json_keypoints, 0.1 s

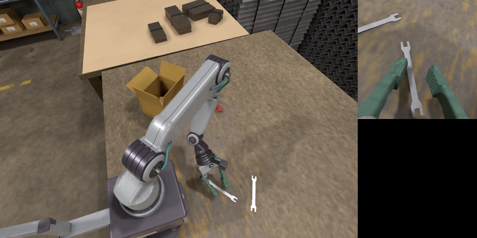R -11 -242 34, -69 -18 -70, -26 97 0, 32. Camera -170 -102 741, 58 -10 -81, -28 -96 -9
{"arm": {"points": [72.1, -219.5, 117.8, -4.4, -266.7, 34.2, -17.9, -216.3, 34.4]}}

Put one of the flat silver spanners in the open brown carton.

{"arm": {"points": [72.1, -219.5, 116.9, -7.7, -254.7, 33.3, -14.7, -228.4, 33.3]}}
